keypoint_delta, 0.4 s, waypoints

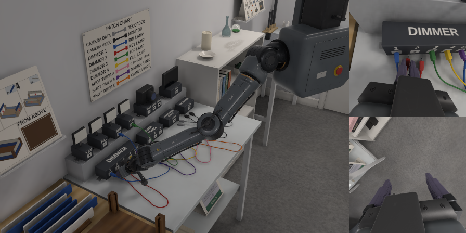R 807 950 2074, 0 100 0, 88 0 47, 94. L -256 1104 1337, -51 70 51, 71 0 70, 11. Base. Camera 1126, 0 51 86, 100 0 0

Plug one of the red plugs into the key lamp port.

R500500500 L502478499492500492508500508 B500500500
